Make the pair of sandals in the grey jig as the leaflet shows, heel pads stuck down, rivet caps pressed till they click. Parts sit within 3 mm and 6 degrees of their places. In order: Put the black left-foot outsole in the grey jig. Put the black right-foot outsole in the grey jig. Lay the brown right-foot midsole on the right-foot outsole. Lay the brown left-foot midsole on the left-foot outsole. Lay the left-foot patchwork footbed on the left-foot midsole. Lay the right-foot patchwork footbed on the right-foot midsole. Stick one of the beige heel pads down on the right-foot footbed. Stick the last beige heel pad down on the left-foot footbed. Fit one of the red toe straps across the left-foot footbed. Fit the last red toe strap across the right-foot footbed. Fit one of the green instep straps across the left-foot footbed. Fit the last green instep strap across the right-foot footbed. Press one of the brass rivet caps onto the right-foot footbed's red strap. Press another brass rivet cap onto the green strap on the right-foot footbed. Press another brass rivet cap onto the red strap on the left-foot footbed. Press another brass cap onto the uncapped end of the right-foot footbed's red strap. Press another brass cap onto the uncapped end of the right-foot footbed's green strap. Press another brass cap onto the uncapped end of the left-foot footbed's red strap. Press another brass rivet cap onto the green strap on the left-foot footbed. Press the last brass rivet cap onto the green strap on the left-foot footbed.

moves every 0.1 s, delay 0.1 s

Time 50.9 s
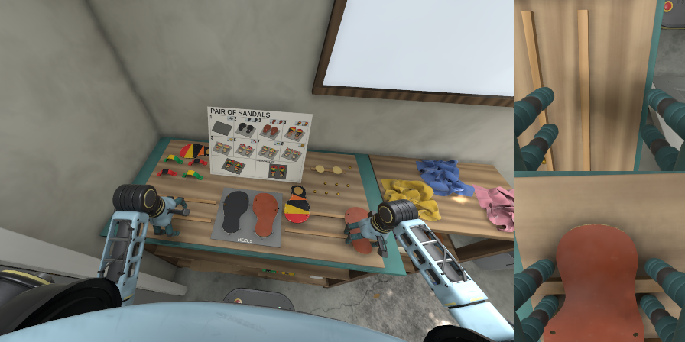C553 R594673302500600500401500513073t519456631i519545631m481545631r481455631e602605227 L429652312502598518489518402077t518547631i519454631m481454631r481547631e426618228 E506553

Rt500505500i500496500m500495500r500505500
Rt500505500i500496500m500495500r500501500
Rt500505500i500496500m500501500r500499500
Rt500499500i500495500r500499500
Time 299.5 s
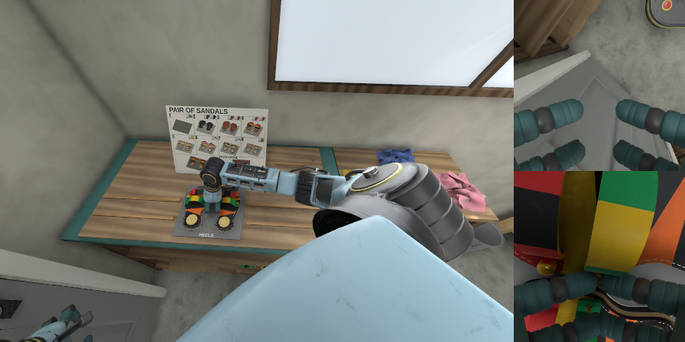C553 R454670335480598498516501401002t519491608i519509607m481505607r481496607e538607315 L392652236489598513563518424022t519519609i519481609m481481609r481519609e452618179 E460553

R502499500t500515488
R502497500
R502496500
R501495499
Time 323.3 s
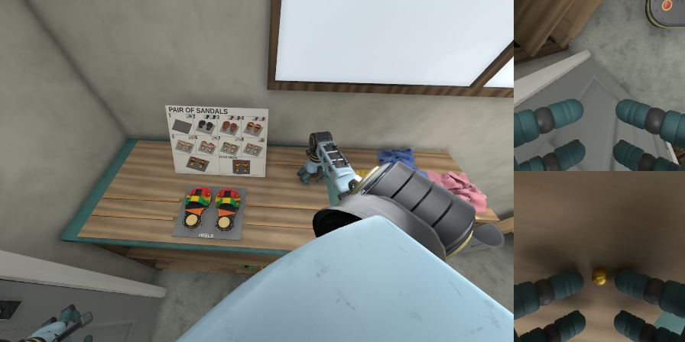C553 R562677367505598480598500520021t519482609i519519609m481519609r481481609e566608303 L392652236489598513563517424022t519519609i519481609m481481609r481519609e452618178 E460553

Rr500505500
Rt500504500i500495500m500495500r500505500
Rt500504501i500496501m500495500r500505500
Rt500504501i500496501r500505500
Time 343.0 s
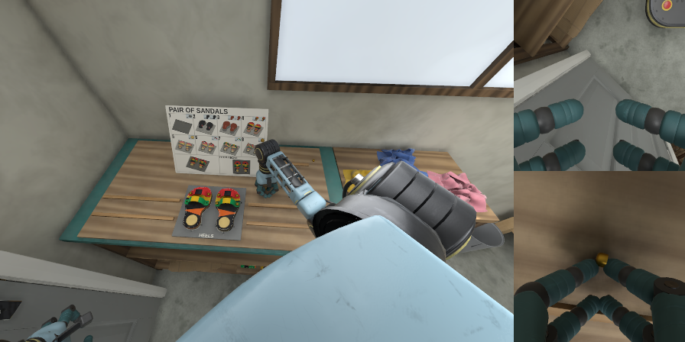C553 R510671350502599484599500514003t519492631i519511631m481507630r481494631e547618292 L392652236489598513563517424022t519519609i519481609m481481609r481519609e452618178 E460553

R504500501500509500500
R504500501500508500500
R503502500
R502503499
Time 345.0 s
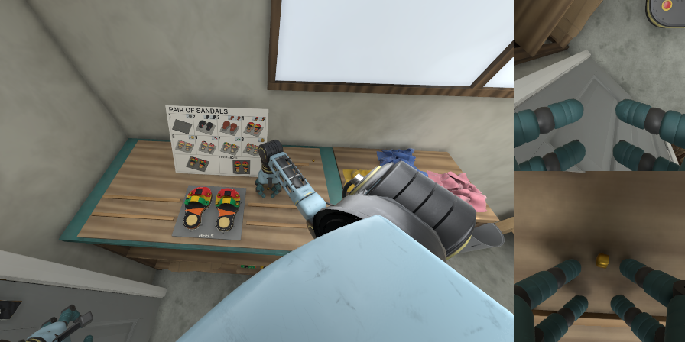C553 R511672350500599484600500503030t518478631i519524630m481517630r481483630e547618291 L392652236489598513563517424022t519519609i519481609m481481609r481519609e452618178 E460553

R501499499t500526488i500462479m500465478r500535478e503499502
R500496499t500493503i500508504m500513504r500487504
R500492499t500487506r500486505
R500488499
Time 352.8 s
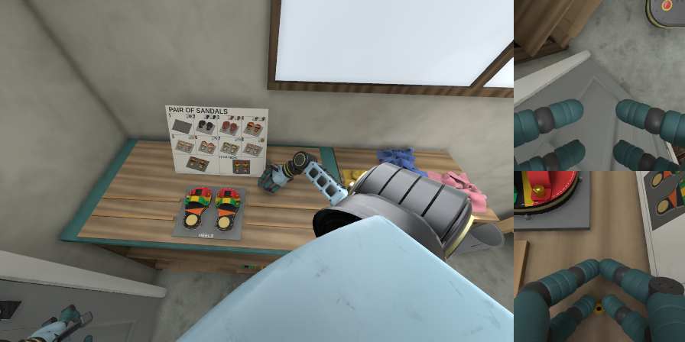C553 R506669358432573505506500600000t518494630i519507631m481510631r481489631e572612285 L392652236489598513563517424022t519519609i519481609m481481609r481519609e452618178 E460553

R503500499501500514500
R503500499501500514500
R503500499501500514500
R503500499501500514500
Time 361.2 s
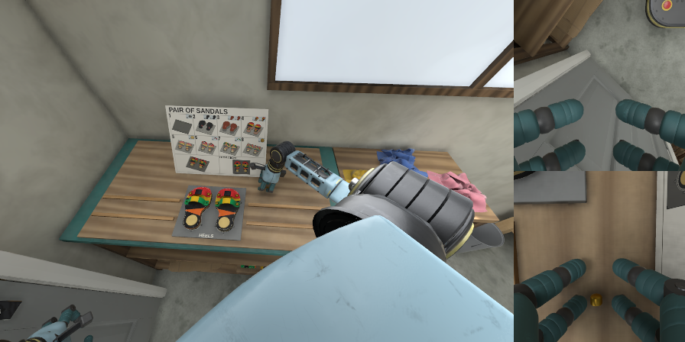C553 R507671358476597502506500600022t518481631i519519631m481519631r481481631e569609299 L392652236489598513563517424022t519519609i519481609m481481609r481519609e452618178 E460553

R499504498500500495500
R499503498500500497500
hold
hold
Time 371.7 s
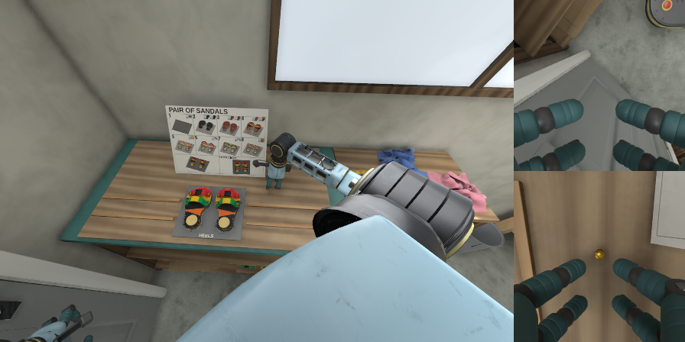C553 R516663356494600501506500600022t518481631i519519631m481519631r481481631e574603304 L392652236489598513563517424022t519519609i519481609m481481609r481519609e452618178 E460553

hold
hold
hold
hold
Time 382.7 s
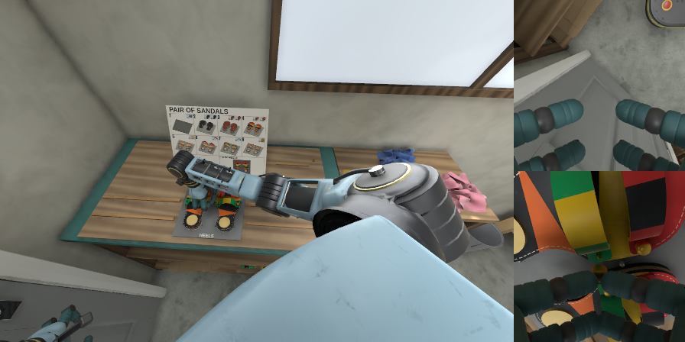C553 R454664334520598494529500596002t519491609i519509608m481504608r481494608e513604306 L392652236489598513563517424022t519519609i519481609m481481609r481519609e453618178 E460553

Ri500496497m500495497r500505497
hold
hold
R502504499
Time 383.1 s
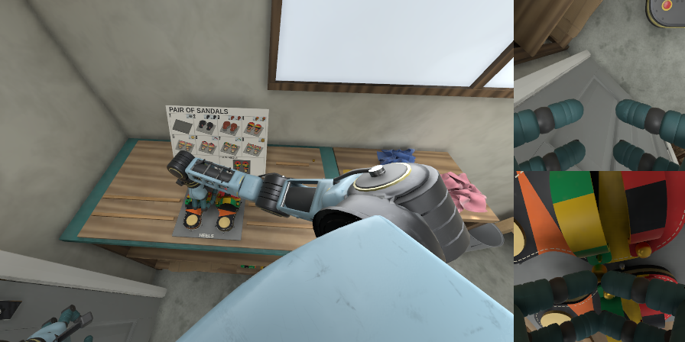C553 R454664334520598494529500596002t519491609i519509608m481505609r481494609e513604306 L392652236489598513563517424022t519519609i519481609m481481609r481519609e453618178 E460553

R502507499
R501509499
R501509500
R501508500
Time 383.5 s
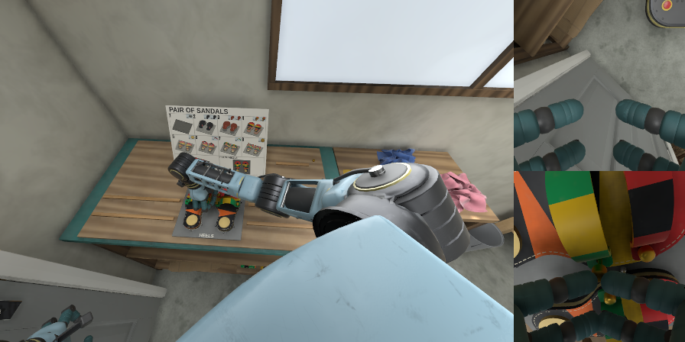C553 R454667334520598494529500596002t519491609i519509608m481505609r481494609e512604306 L392652236489598513563517424022t519519609i519481609m481481609r481519609e453618178 E460553

R501506500
R501504500
hold
hold
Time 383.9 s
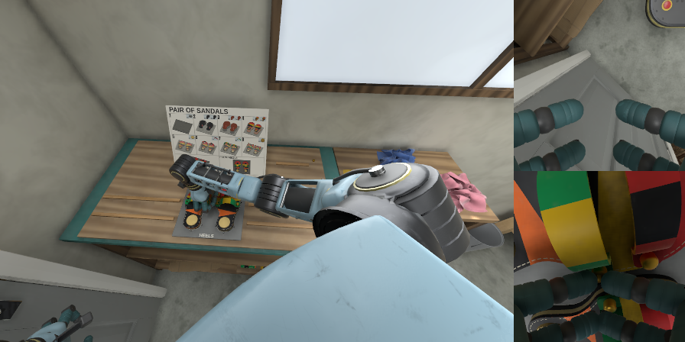C553 R454669335520598495529500596002t519491609i519509608m481505609r481494609e512604306 L392652236489598513563517424022t519519609i519481609m481481609r481519609e453618178 E460553

hold
hold
R501501499i500495496m500494495r500506495
R501504499t500506496i500492494m500490492r500509493
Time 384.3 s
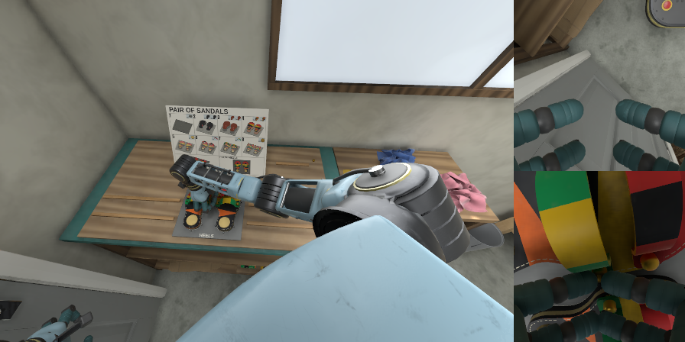C553 R454669335520598495529500596002t519491609i519509608m481505609r481494609e512604306 L392652236489598513563517424022t519519609i519481609m481481609r481519609e453618178 E460553

R501506499t500506495i500491493m500489491r500511492
R501508499t500507495i500489492m500488490r500511491
R501510499t500508494i500488490m500487488r500513489
R501510500t500509493i500486488m500485486r500515486
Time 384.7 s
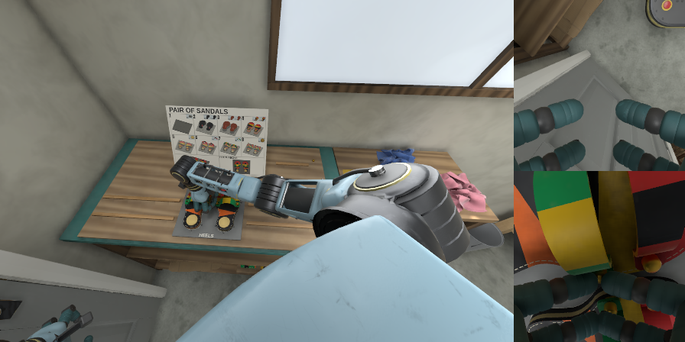C553 R453670335519598495529499596002t519491607i519509607m481504609r481494609e511604306 L392652236489598513563518424022t519519609i519481609m481481609r481519609e452618179 E460553

R501510500t500511492i500484486m500483483r500517484
R501509500t500512491i500482486m500482481r500518482
R501505500t500513490i500481484m500481479r500519480
R501501500
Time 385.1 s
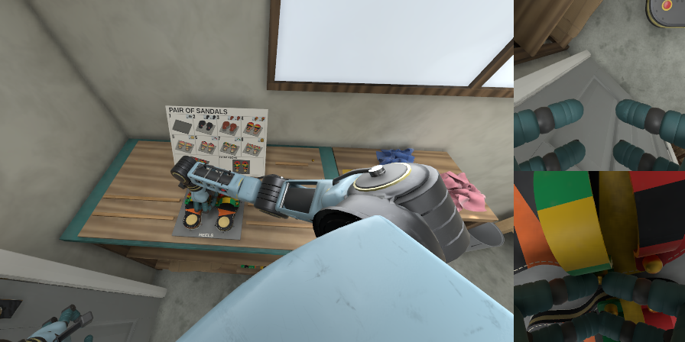C553 R453670335518598495529499596002t519492607i519510606m481504608r481494608e511604307 L392652236489598513563518424022t519519609i519481609m481481609r481519609e452618179 E460553

R501499500
R501496500e500497504
R501495500
R501495500
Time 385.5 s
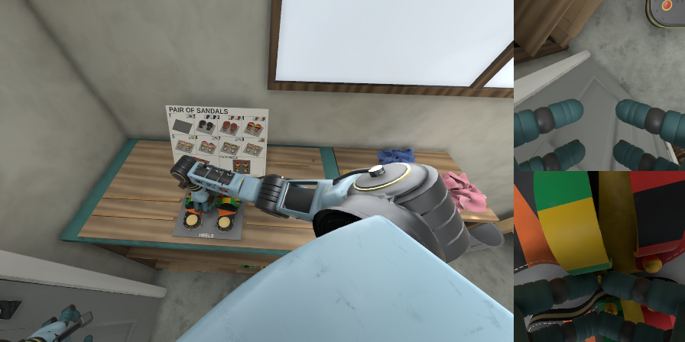C553 R454669334519598495529500596001t519491608i519509607m481504608r481494608e512604306 L392652236489598513563517424022t519519609i519481609m481481609r481519609e452618178 E460553

hold
R501497499
Rt500512490i500484485m500483483r500517484
Rt500510492i500486489m500486487r500514488
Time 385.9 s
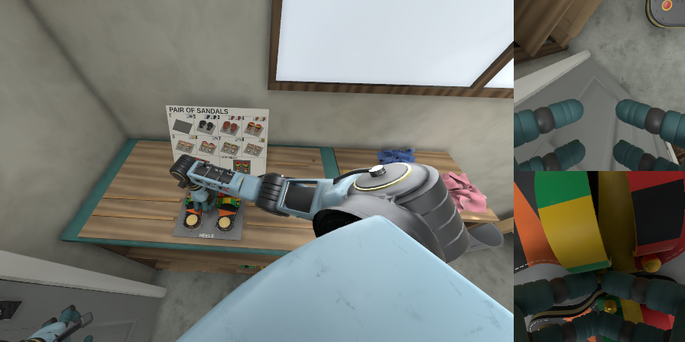C553 R454669334520598495529500596001t519491608i519509608m481504608r481494608e512604306 L392652236489598513563517424022t519519609i519481609m481481609r481519609e453618178 E460553

Rt500507495i500490493m500490492r500510492
Ri500491493r500510493
Rt500505496i500493495m500492494r500508494
R501501500t500502499i500498498m500497498r500503498
R501502500t500499500i500501500m500501500r500499500
Rt500496500i500503500m500503499r500497499
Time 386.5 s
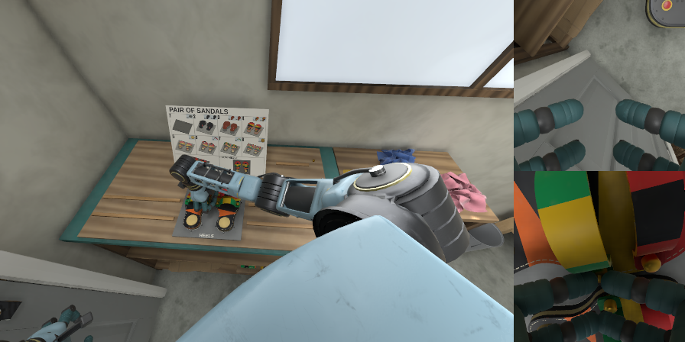C553 R454669334520598494529500596002t519491608i519509608m481505610r481493609e512603306 L392652236489598513563517424022t519519609i519481609m481481609r481519609e453618178 E460553

Rt500494500i500506500m500505499r500495499
R501495499t500490500i500509500m500513499r500490499
R502490499t500491500i500507501r500490500
R505480500500499500500t500493501
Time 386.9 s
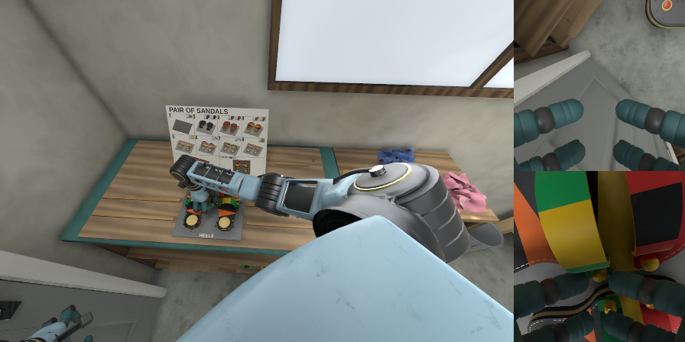C553 R454668334520598495529500596019t519482608i519517608m481515609r481485608e512604307 L392652236489598513563517424022t519519609i519481609m481481609r481519609e453618178 E460553

R511472502500497500500t500499501
R526469507500492500500
R543471512500486500500
R559480516500481499500
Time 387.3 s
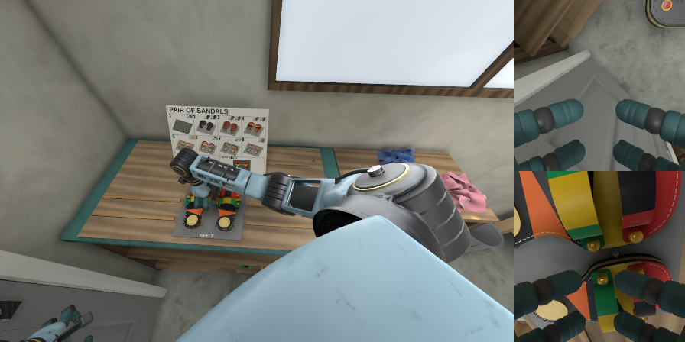C553 R460659336519598496522499598021t519481609i519518609m481519609r481481609e521606309 L393652236489598513563517424022t519519609i519481609m481481609r481519609e453618178 E460553

R568488518499478499500
R572495520499477499500
R573498521499476499500
R573499523500476499500e569489512
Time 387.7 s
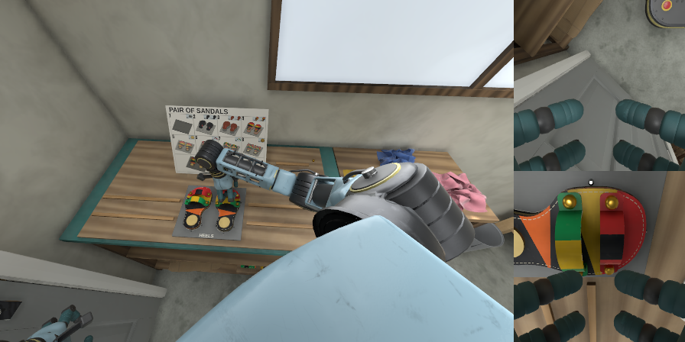C553 R478657342519598500501500600021t519481609i519518609m481519609r481481609e535608311 L392652236489598513563517424022t519519609i519481609m481481609r481519609e452618178 E460553

R573500525500475499500
R572500527500475499500
R571499529500475499500
R569499531500476499500
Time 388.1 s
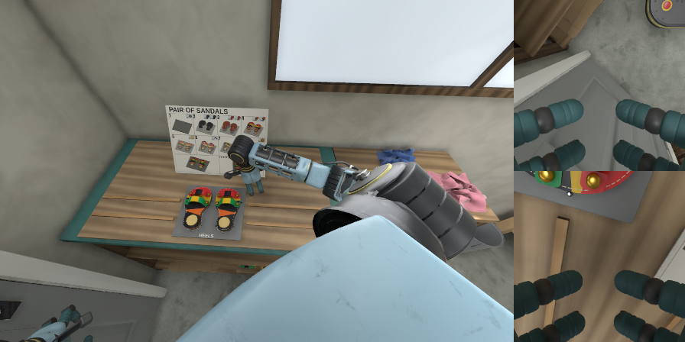C553 R501657350519598506474499597021t519481609i519518609m481519609r481481609e557604315 L392652236489598513563517424022t519519609i519481609m481481609r481519609e452618178 E460553

R568499533500476499500
R566499535500476499500
R565498538500475500500
R564498540501475500500
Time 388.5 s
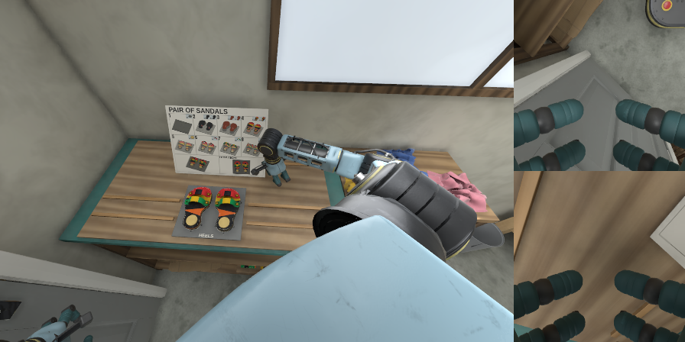C553 R525657363517598511447500585021t519481609i519518609m481519609r481481609e579590316 L392652236489598513563517424022t519519609i519481609m481481609r481519609e452618178 E460553

R562498542501475500500
R561498544501476500500
R559498546501476499500
R558498547501476499500
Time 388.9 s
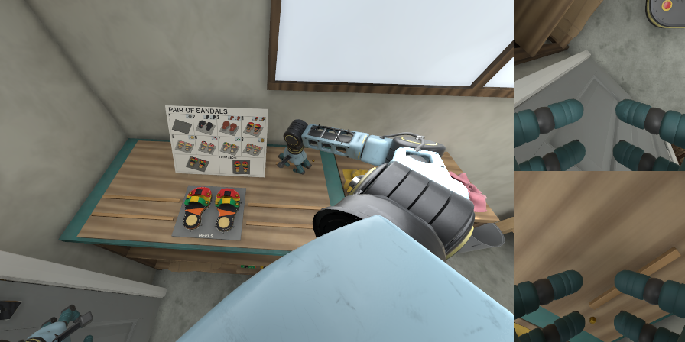C553 R544657377513598515426500567021t519481609i519518609m481519609r481481609e587578317 L392652236489598513563517424022t519519609i519481609m481481609r481519609e452618178 E460553

R557499549501476499500
R557501549501476500500
R555504549501477500500
R548514542501480500500
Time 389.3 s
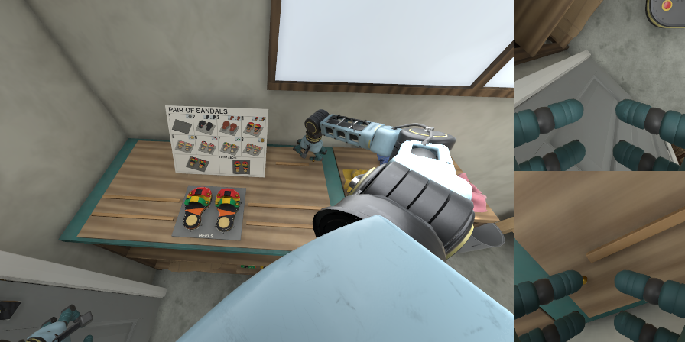C553 R562658393508598518411499545021t519481609i519518609m481519609r481481609e587576318 L392652236489598513563517424022t519519609i519481609m481481609r481519609e452618178 E460553

R537524533501484499500
R523528520501489499500
R511525509
R503517502
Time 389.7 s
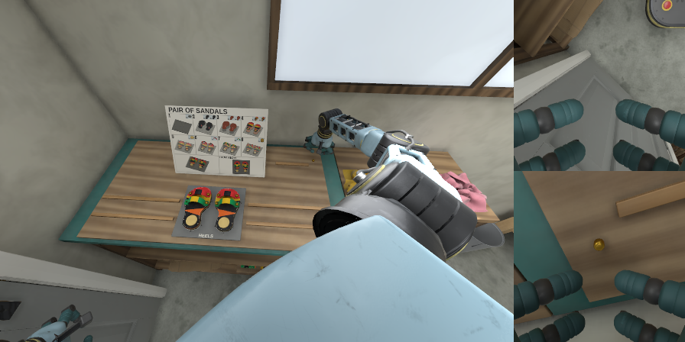C553 R572665402505598519405499532021t519481609i519518609m481519609r481481609e579583320 L392652236489598513563517424022t519519609i519481609m481481609r481519609e452618178 E460553

hold
hold
hold
hold
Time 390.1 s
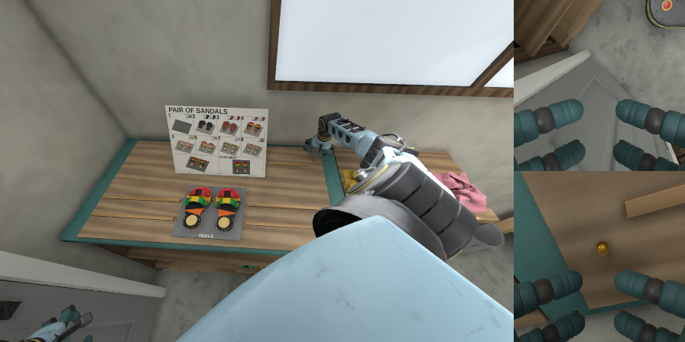C553 R572667402506598519405500532021t519481609i519518609m481519609r481481609e577585321 L392652236489598513563517424022t519519609i519481609m481481609r481519609e452618178 E460553

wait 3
R499499498
hold
R499498498
hold
hold
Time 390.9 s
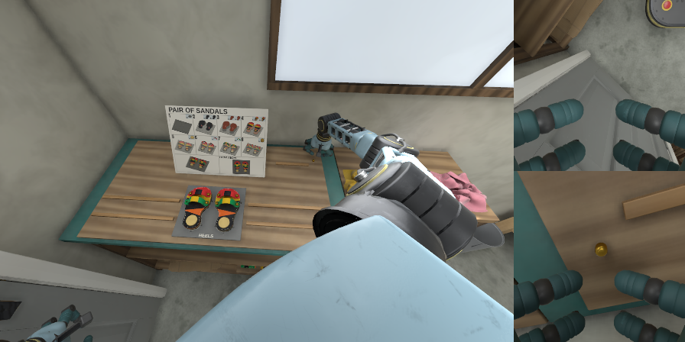C553 R571667402506598520405500532021t519481609i519518609m481519609r481481609e577585321 L392652236489598513563517424022t519519609i519481609m481481609r481519609e452618178 E460553

hold
R499504499
R499510499
R498517499
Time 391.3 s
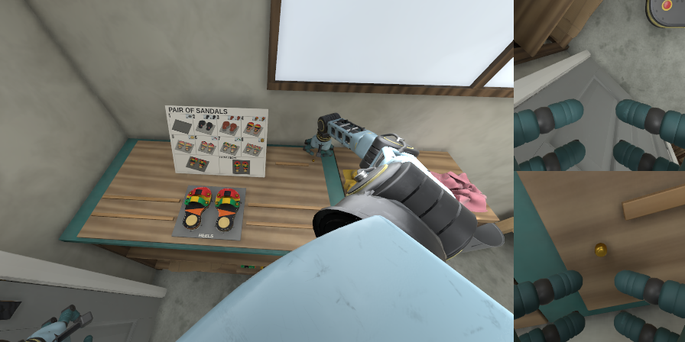C553 R571668402506598519405500532021t519481609i519518609m481519609r481481609e577585321 L392652236489598513563517424022t519519609i519481609m481481609r481519609e452618178 E460553

R498520499501500499500
R498519499
R499516499
R500512498
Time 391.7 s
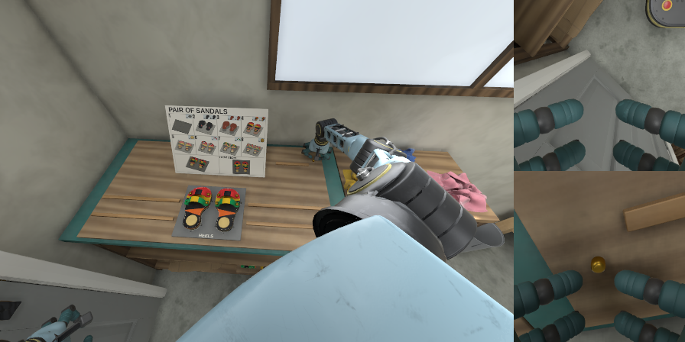C553 R571674402506598520405500532021t519481609i519518609m481519609r481481609e573588321 L392652236489598513563517424022t519519609i519481609m481481609r481519609e452618178 E460553

R500508498
R500505498500500500500
hold
hold
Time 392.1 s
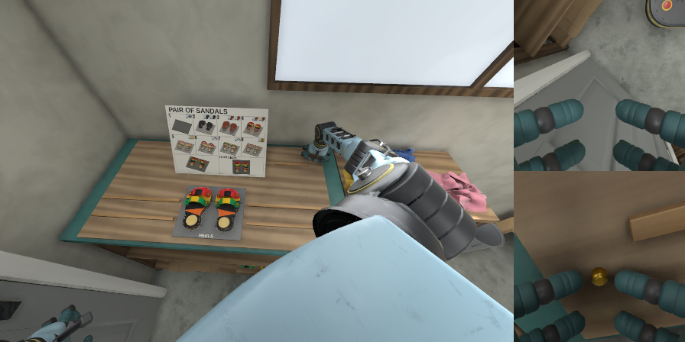C553 R571677402507598520405500531021t519481609i519518609m481519609r481481609e570590322 L392652236489598513563517424022t519519609i519481609m481481609r481519609e452618178 E460553

hold
hold
Rt500505500i500495500m500495500r500505500
hold
Rt500505500
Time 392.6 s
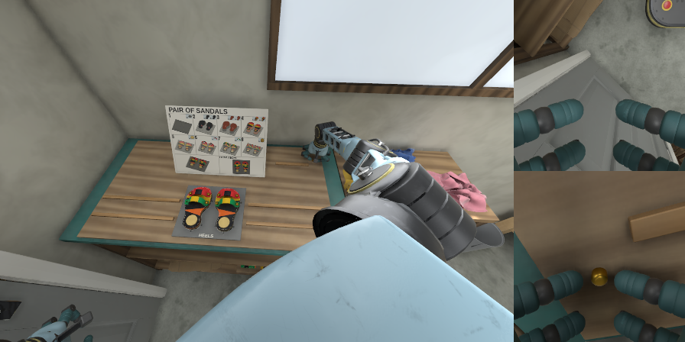C553 R571677402507598520405500531017t519483609i519516609m481517609r481483609e569590323 L392652236489598513563517424022t519519609i519481609m481481609r481519609e452618178 E460553

R500500499t500505500i500496500m500495500r500505500
Rt500504501i500496501
Rt500504501i500496501m500496501r500505501
Rt500499500i500501500m500495500r500505500
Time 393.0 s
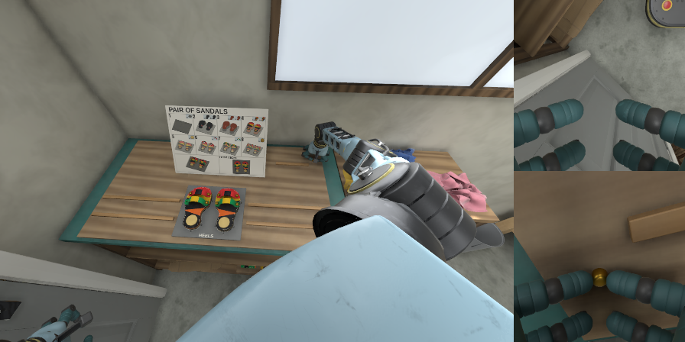C553 R571677402506598520405500531007t519489609i519512609m481512609r481488609e569590323 L392652236489598513563517424022t519519609i519481609m481481609r481519609e452618178 E460553

Rm500495500r500505500
Rm500495500r500505500
Ri500499500m500499500r500501500
Rt500503499i500496498m500498497r500503497
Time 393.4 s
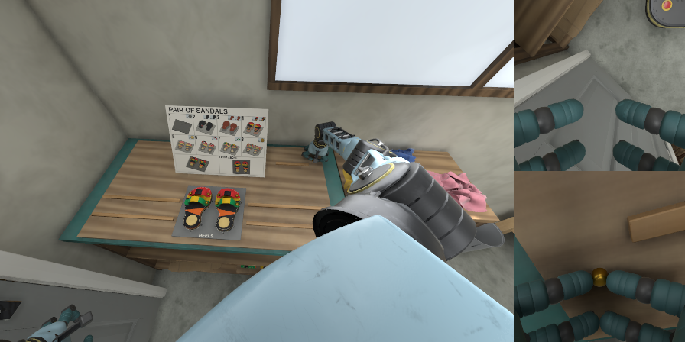C553 R571677402506598520405500531008t519488608i519512608m481507609r481493609e569590322 L392652236489598513563517424022t519519609i519481609m481481609r481519609e452618178 E460553

Rm500498497
hold
R500498499i500497499
R500496499m500498499r500502499
R500494499
R500492499i500497499
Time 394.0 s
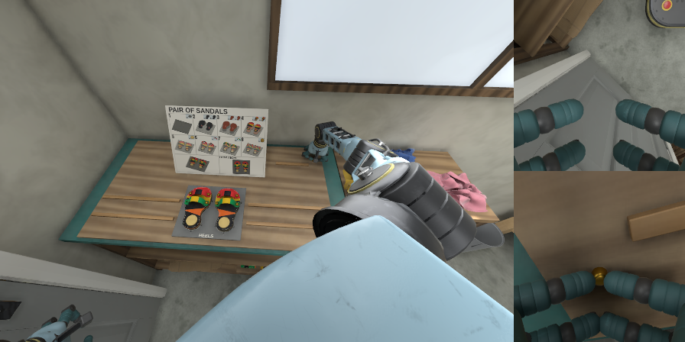C553 R571677402507598520405500531004t519490608i519510608m481507608r481494608e570589322 L392652236489598513563517424022t519519609i519481609m481481609r481519609e452618178 E460553

R500488499m500497499
R500485499t500502499i500498499m500497498r500503498
R499481498i500497498m500496498r500504498
R498477497500499500500
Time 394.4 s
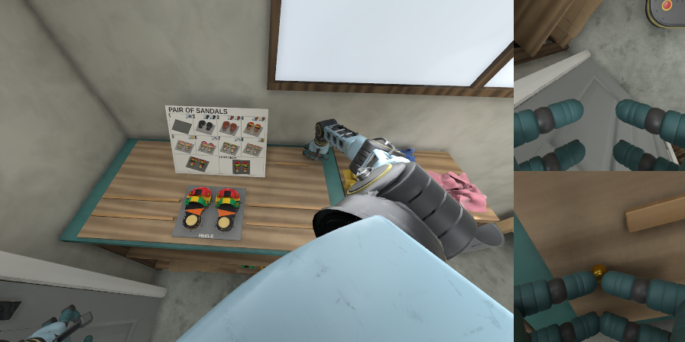C553 R571673402507598520405500532002t519491608i519509607m481506608r481494608e573588321 L392652236489598513563517424022t519519609i519481609m481481609r481519609e452618178 E460553

R496470496500498500500
R492464495500497500500t500503499i500496498m500496497
R482458491500493500500t500503498i500495497m500495496r500505496
R470457486500488500500t500504498i500494497m500494496r500506496
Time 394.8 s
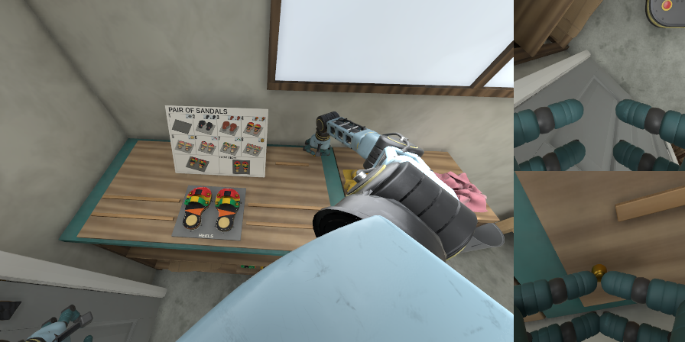C553 R569664401507598520404500529002t519491608i519509608m481506608r481494608e579584320 L392652236489598513563517424022t519519609i519481609m481481609r481519609e452618178 E460553

R455466479499482501500t500505497i500493495m500493495r500507495
R445478473499478501500i500492495m500492495r500508495
R438489470499476501500t500506496i500491494m500491494r500508494
R436495469499475500500i500490493r500509494
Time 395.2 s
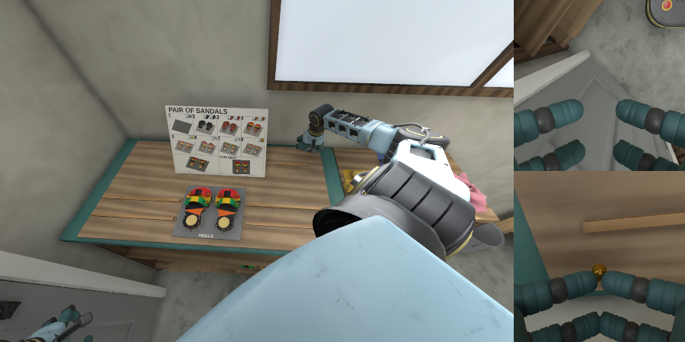C553 R556654396503598521401500511002t519491608i519509608m481506608r481495608e586576319 L392652236489598513563517424022t519519609i519481609m481481609r481519609e452618178 E460553

R435498469499474501500m500491493r500509493
R435498470500474501500i500490492
R435498470500474501500
R435499470500474501500
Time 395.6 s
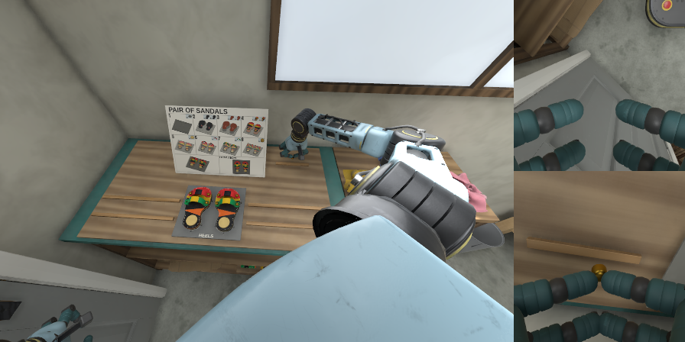C553 R533654385496598521402501480002t519491608i519509608m481505608r481495608e584579319 L392652236489598513563517424022t519519609i519481609m481481609r481519609e452618178 E460553

R435499470500474501500i500491493m500492494r500508494
R435499470500474501500t500503498i500494496m500495497r500505497
R435499470500474500500t500503499i500495497m500496498r500504498
R435498470500474500500
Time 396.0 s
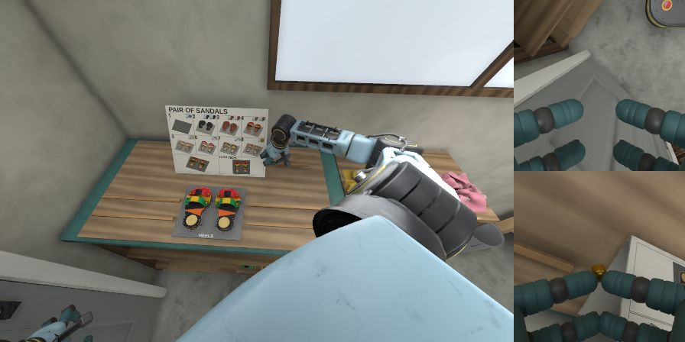C553 R512654376491598519412500453002t519491608i519509608m481506608r481494608e577586320 L392652236489598513563517424022t519519609i519481609m481481609r481519609e452618178 E460553

R434498470500474500500
R435498470500474501500t500503498
R435499471500475501500
R435499470500475501500
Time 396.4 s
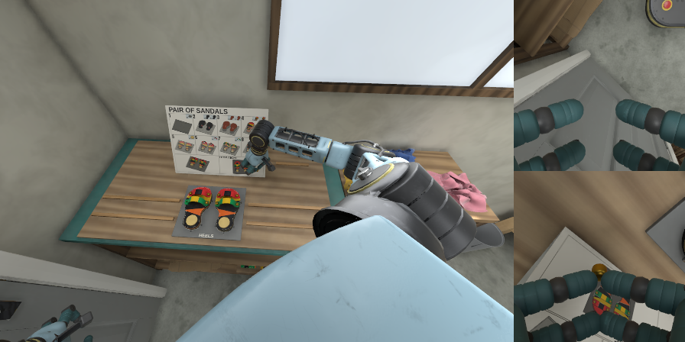C553 R491654367486598515428500430002t519491609i519509608m481506609r481494609e566592322 L392652236489598513563517424022t519519609i519481609m481481609r481519609e452618178 E460553

R435499471500475501500
R435498470500474501500
R436498470500474500500t500503497i500495496m500495496r500505496
R436498470500474500500t500504497i500494496m500494496r500506496
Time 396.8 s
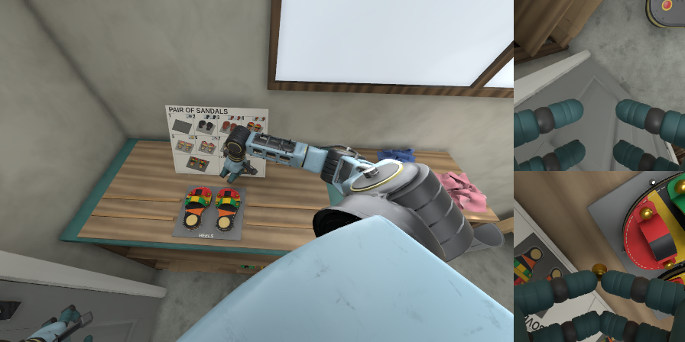C553 R471654358482598510451500413002t519491609i519509608m481506609r481494609e551597323 L392652236489598513563517424022t519519609i519481609m481481609r481519609e452618178 E460553

R436499470500474501500t500505497i500493495m500493495r500507495
R436499470500474501500t500505496i500492494m500492494r500508494
R436499470500475501500t500506495i500491493m500491493r500509493
R436499470501475501500t500507494i500490492m500490492r500510492
